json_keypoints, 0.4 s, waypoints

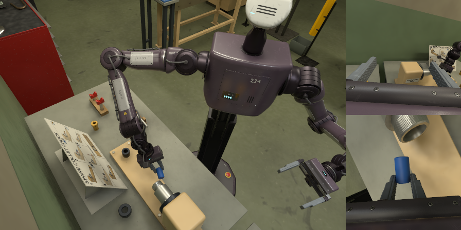R 330 -275 934, 7 42 -90, 46 -82 -35, 28. L 438 198 1238, 53 -84 -11, -83 -54 10, 110. Base. Camera 814 -148 1928, -64 -10 -77, -22 98 5
{"right": {"points": [321.8, -325.4, 1042.7, 319.5, -255.0, 942.7, 341.3, -294.1, 926.1]}, "left": {"points": [374.3, 298.9, 1251.5, 383.9, 163.0, 1244.6, 492.3, 233.4, 1231.0]}, "base": [0.0, 0.0, 0.000]}

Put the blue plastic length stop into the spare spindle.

{"right": {"points": [375.7, -380.7, 1051.1, 358.1, -310.5, 954.8, 370.8, -323.0, 945.4]}, "left": {"points": [374.6, 298.5, 1251.4, 384.2, 162.5, 1244.5, 492.6, 233.0, 1231.0]}}
